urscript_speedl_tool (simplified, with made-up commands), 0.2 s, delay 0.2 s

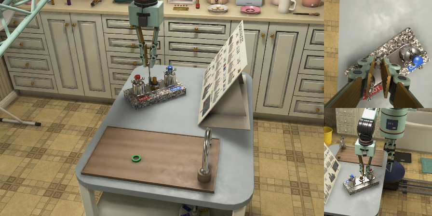R -71 619 1259, 0 100 0, 97 0 -24, 15. Base. Camera 765, -1 56 83, 100 3 0

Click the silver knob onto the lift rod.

speedl(in_tool([0.000, 0.000, 0.000, 0.00, 0.00, 0.00]), a=5)
rq_move(254)
set_base([0.000, 0.000, 0.00])
